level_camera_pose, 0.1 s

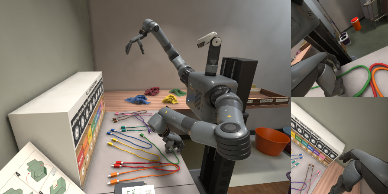R -77 64 1198, 0 100 1, -99 0 -12, 96, tips 17 -13 122, 29 106 123, 6 107 125, -18 107 121. L 160 558 689, 1 100 1, -92 1 -39, 12, tips 17 -26 108, 26 -67 109, 6 -44 75, -13 -40 67. Base. Camera 567, 0 33 94, 100 -1 0
R481516550500600501401500488096t500500500i500500500m500500500r500500500 L540640422501600501408501461012t500500500i500500500m500500500r500500500 B500500500

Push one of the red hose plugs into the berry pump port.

L540638422501600501408501461012t500501500m500501500
